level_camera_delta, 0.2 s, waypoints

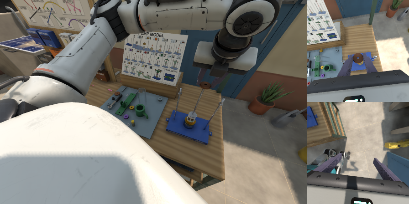R 459 183 -159, 0 100 0, 71 0 -70, 128. L 201 240 340, 19 87 47, 93 0 -38, 41. Base. Head 45 46. Camera 550, 0 71 70, 100 0 0

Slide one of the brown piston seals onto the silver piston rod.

R500500501 L500507500500500500491 B500500500
